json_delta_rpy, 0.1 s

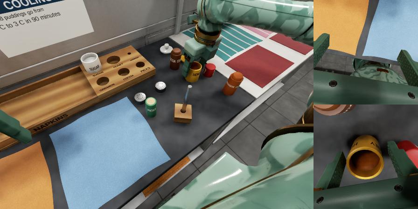R 456 -377 40, 9 1 -100, 1 -100 0, 68. L 389 138 181, 0 0 -100, 0 -100 0, 110. Base. Head -34 54. Camera 199 -41 384, 48 -33 -81, -57 -82 0

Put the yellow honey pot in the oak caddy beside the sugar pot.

{"right": {"position": {"x": -0.2, "y": -0.9, "z": 0.2}, "grip": 0.55}}
